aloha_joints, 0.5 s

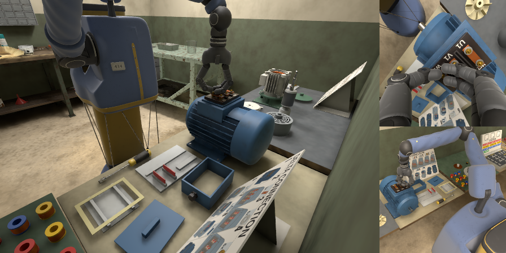R joints 125 7 -104 102 -74 32 138, 654 144 264, 0 0 -100, 69 72 0, 0, tips 0 -13 158, 15 6 158, -15 12 160. Torso joints 506. Camera 1155 -418 534, -65 57 -51, 65 76 2
[2.180, 0.128, -1.822, 1.775, -1.284, 0.556, 2.412, 0.00, 0.000, -0.013, 0.158, 0.015, 0.006, 0.158, -0.015, 0.012, 0.160, 0.506]

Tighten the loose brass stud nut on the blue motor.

[2.246, 0.117, -1.898, 1.789, -1.188, 0.603, 2.187, 0.05, 0.000, -0.016, 0.158, 0.015, 0.012, 0.158, -0.015, 0.016, 0.161, 0.505]
